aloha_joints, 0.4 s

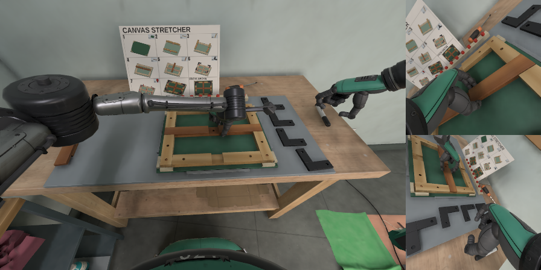R joints 45 87 -40 93 114 -64 -46, 462 -433 133, -1 0 -100, 71 70 -1, 23, tips 16 20 106, 17 73 108, 6 43 74, -10 41 66, -21 39 60. L joints 87 6 -99 88 46 -80 89, 495 -100 39, -1 4 -100, -100 -1 1, 30, tips 15 -24 124, 24 -69 125, 6 -69 125, -10 -43 56, -22 -42 51. Torso joints 292. Base. Head -3 46. Camera 113 -4 463, 64 -4 -77, -5 -100 0
[1.522, 0.106, -1.719, 1.534, 0.800, -1.404, 1.551, 0.31, 0.015, -0.024, 0.124, 0.024, -0.069, 0.125, 0.006, -0.069, 0.125, -0.010, -0.043, 0.056, -0.022, -0.042, 0.051, 0.788, 1.525, -0.696, 1.617, 1.986, -1.117, -0.804, 0.24, 0.016, 0.020, 0.106, 0.017, 0.073, 0.108, 0.006, 0.043, 0.074, -0.010, 0.041, 0.066, -0.021, 0.039, 0.060, 0.292, 0.000, 0.000, 0.000, -0.055, 0.796]

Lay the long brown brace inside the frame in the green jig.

[1.518, 0.102, -1.722, 1.532, 0.797, -1.405, 1.554, 0.32, 0.015, -0.023, 0.124, 0.024, -0.070, 0.125, 0.006, -0.070, 0.125, -0.010, -0.043, 0.056, -0.021, -0.041, 0.051, 0.788, 1.524, -0.696, 1.616, 1.985, -1.117, -0.804, 0.24, 0.016, 0.020, 0.106, 0.017, 0.073, 0.108, 0.006, 0.043, 0.074, -0.010, 0.041, 0.066, -0.021, 0.039, 0.060, 0.292, 0.000, 0.000, 0.000, -0.053, 0.794]
